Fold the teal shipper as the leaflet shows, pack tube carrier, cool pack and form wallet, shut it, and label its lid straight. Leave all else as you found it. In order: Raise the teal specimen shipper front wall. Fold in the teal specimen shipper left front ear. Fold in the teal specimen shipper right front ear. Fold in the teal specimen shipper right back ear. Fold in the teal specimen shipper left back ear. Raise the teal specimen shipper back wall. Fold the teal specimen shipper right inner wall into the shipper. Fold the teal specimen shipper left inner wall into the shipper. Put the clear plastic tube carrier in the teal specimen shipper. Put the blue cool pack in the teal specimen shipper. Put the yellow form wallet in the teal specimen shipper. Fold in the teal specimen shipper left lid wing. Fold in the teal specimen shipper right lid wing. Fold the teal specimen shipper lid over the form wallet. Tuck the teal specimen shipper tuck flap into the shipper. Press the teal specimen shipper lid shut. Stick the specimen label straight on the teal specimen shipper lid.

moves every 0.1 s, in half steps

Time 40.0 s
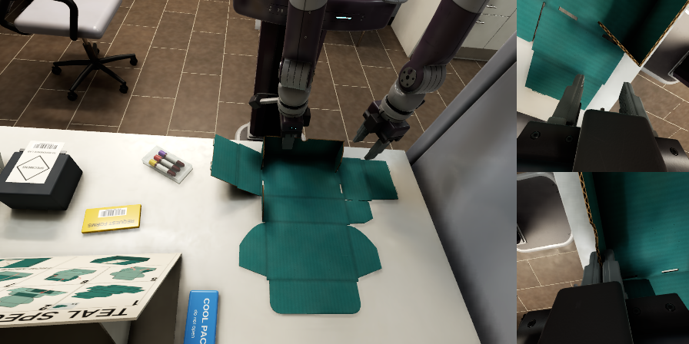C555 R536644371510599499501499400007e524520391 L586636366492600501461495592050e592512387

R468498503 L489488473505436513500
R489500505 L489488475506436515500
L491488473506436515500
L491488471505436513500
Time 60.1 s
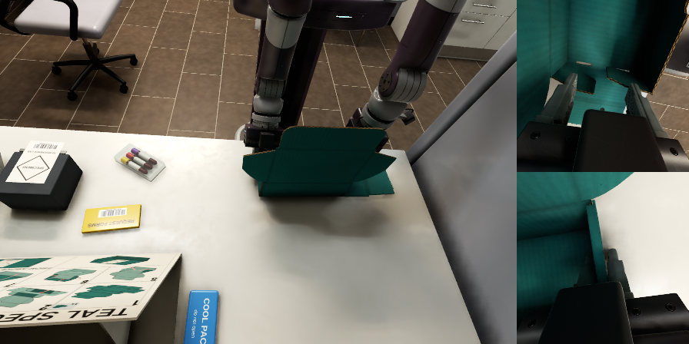C555 R519650347498581442400493494015e519533382 L573634356493600499494500600068e583513387

R496506500491500505492
R496506500491500505492
R496506500491500505492
L500500500500500500497
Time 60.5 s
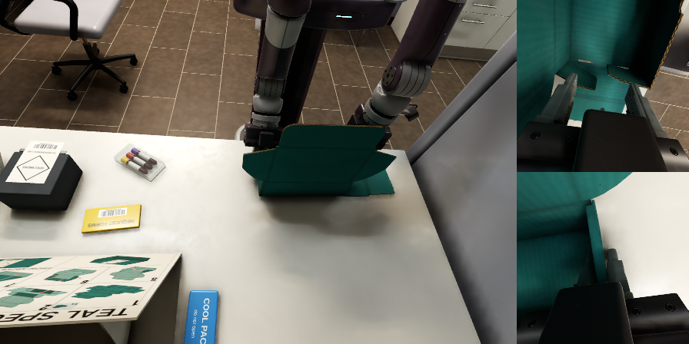C555 R519649347498581441400494494015e519533382 L573632356493600499495501600068e583512387

hold
hold
L532510501
L560522500500498500492
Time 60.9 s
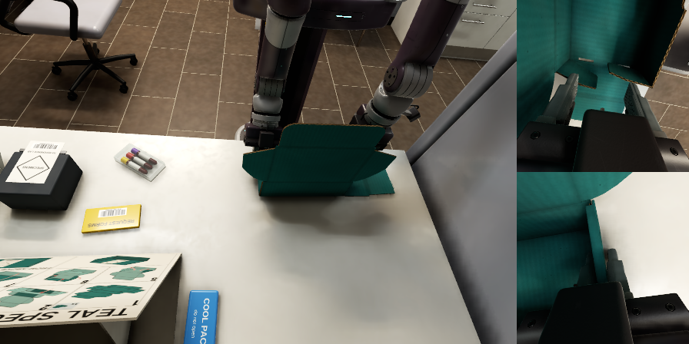C555 R519649347498580441400494494015e519533382 L576633356493600499495501600065e585513387

R496508498493498505500 L546536499
L516544500
L488530499
L470510499
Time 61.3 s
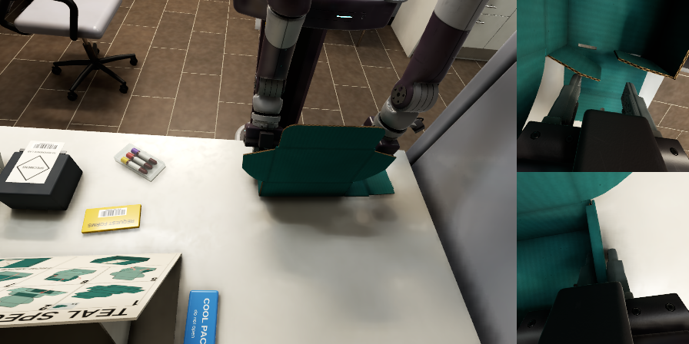C555 R519649347498581441400494494015e519533382 L581641356492600499494500600057e588519384

L462500500
L466498500
L492496499
L516490504
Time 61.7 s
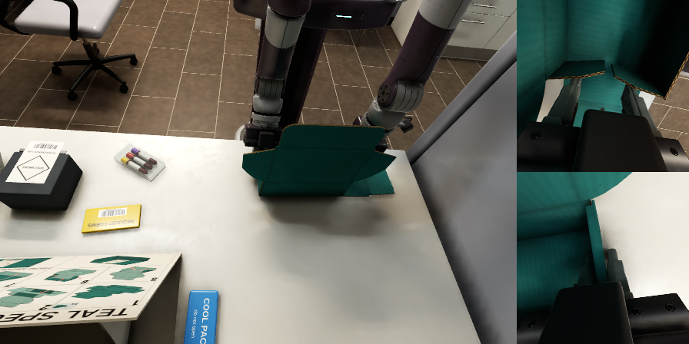C555 R519649347498581441400494494015e519533382 L576641355493600499494501600057e584519384

L519468512
R492506497 L508450519502496500494
R472506497 L487458527510472505500
R450506497 L467476531517446512490
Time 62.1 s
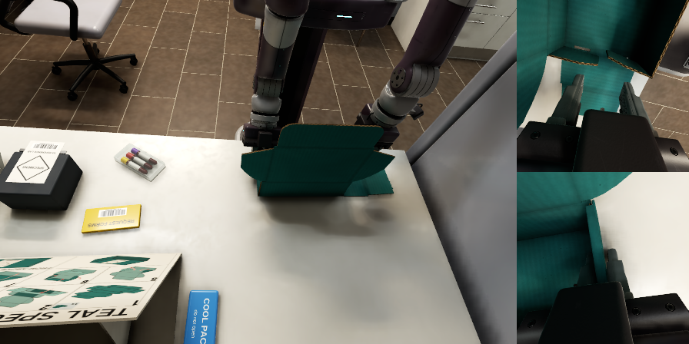C555 R517649347499580441400494494015e517533382 L577633359491600501485498599051e586512388

R438506496 L458484532521434514500
R440506496 L462484532522432516490
R462506498 L473486527522432516500
L490490519520432516490
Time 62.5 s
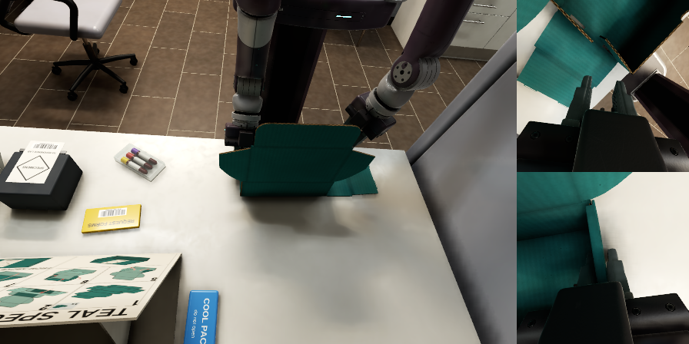C555 R507649347499581441400494494015e507533380 L570629366478597508439479577030e587509389

L526498503510432517500
L564506489500430516480
L593512480497430514500
L607516473497430514500
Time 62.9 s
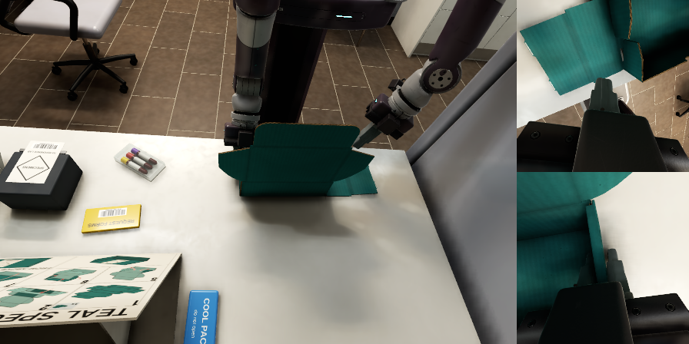C555 R507649347499581441400494494015e507533380 L582630364464593496412468535000e601511390

L614518472495430514500
L609516473495434512500
L568508483497460506500
L521502496
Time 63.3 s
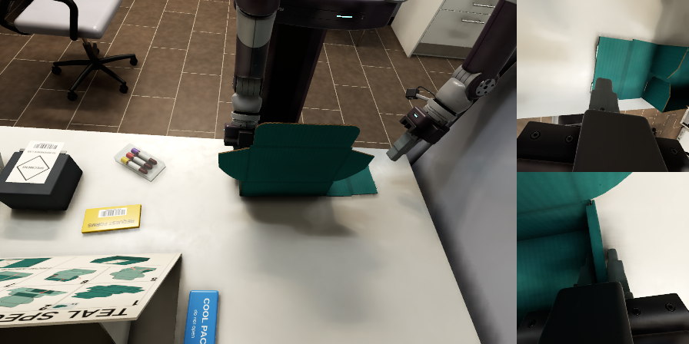C555 R507649347499580441400494494015e506533380 L603634358462590477408460496000e617516394

L500498500500498498500
hold
hold
R494506497495500491500 L498516500e503518490
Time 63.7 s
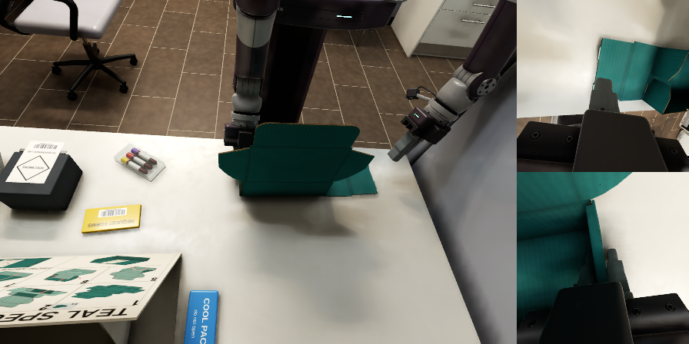C555 R507649347499581441400494494015e507533380 L603634358463590477408461495000e617516394

R492506497494500479500 L496532498e506528485
R492506497495498473500 L488522499e497520488
R492506499495498475500 L484504498
R494504499494498485500 L488498501
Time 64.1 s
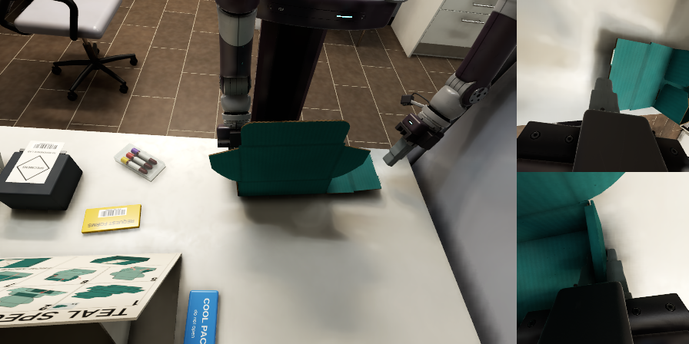C555 R506649347512581442401511495013e498533380 L602638358463590477408461495000e617520391

R496506500492498495500 L494498501
hold
hold
L498534502
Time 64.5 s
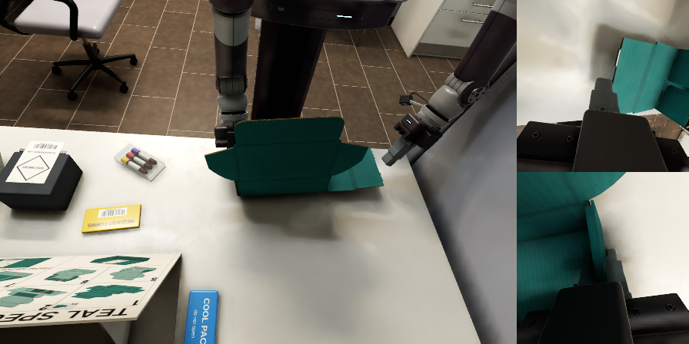C555 R505649347514580442401513495013e496533380 L601638358463590477408461495000e616520391

L494566501
R498506498 L490556499
L484530500
R498504500492498499500 L478512502
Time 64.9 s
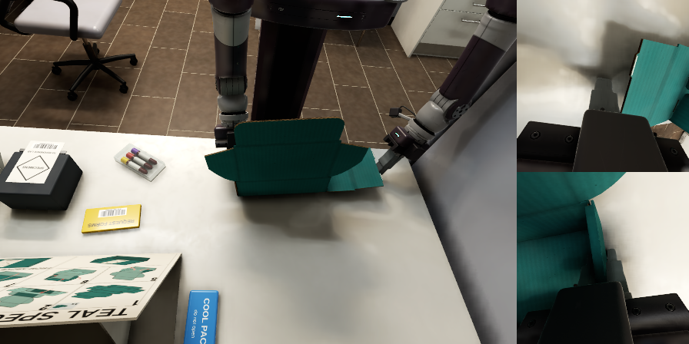C555 R505649347514580442401513495013e496533380 L599649358463590477408461495000e615530389

L474498501
L480464498
L488436501500500502500
R498506498493498505500 L488444503499500506500
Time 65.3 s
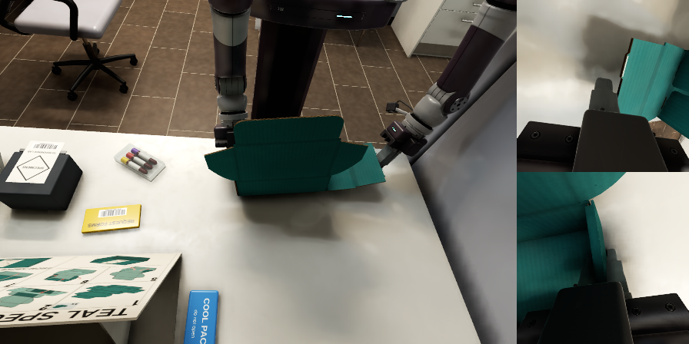C555 R505649347514580442401514495013e496533380 L595643357463590477408461495000e612524390

R500506498493498513500 L484466502499500510500
R500506498494498517500 L480480500499500514500
R500506498494500517500 L478486498498500516500
R502506498492500521500 L478488500500500518500
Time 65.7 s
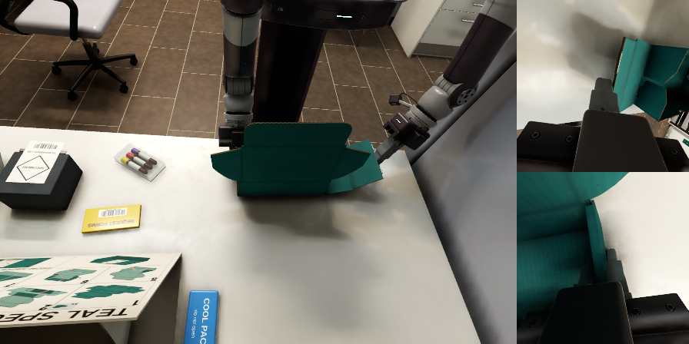C555 R506649347507581442400505494013e501533380 L592638357456586476412454495000e613521391

R502506500492498523500 L478486500500500520530
R502506500492498515500 L472486499498500520500
R500506500 L458486498498502520540
L442482498499502512530
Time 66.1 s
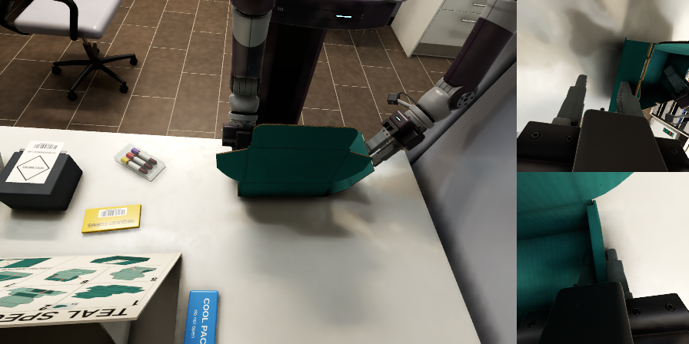C555 R506649347500581441400496493014e505533380 L585635357442578476420440496045e613523390

L432482499502502504500
L430486499506504499500
L434494497513508495500
L438502497517512488500
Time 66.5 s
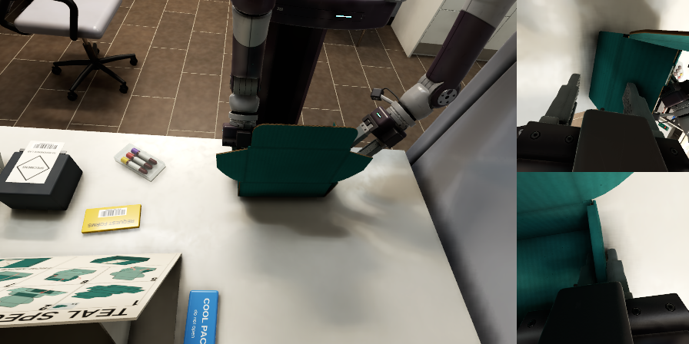C555 R506649347500581441400496493014e505533380 L572632356442579480420440495060e602520389

L444510498521512476500
L452518501521508458500
L462522500516504445500
L474520499508502447500
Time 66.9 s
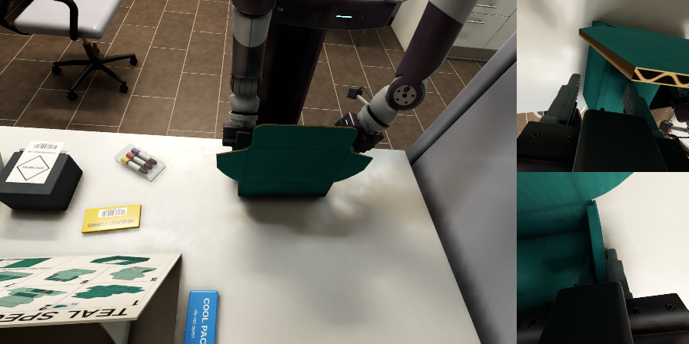C555 R506649347500581441400495493014e505533380 L560636356468595498406467494060e584517385

L484514500503500454500
L492510501502500458500
L499518494487498472494
L503530486460496498500
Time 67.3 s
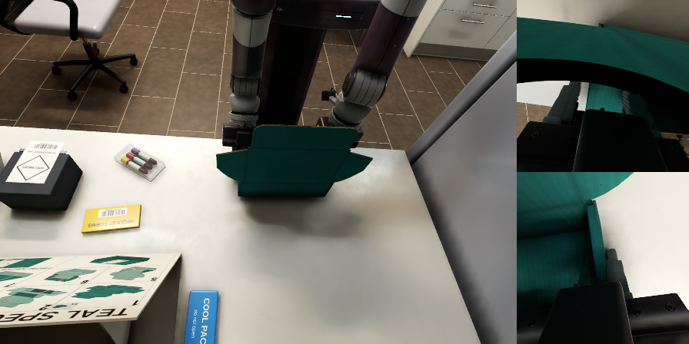C555 R506650347500581442400495493014e505533380 L557639355496600496400496494054e570518385

R500504498491500509500 L506534483442494518494
L512536481437492524500
L514530481441494506492
L516526482451496467500
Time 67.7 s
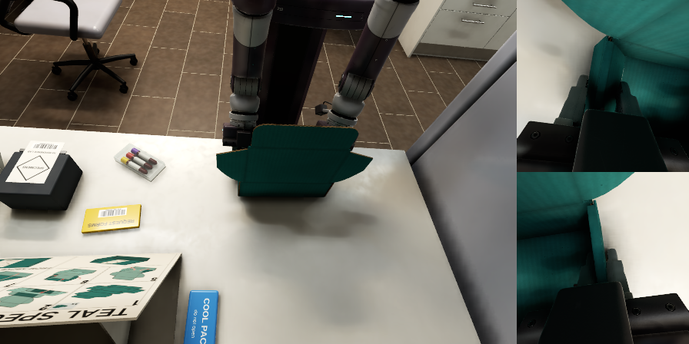C555 R506649347500581441400495493014e505533380 L558645351485590458402481494040e568526385

L519520488461496446486
L516508500480496464500
L516502504495496487490
L516504504501496494490
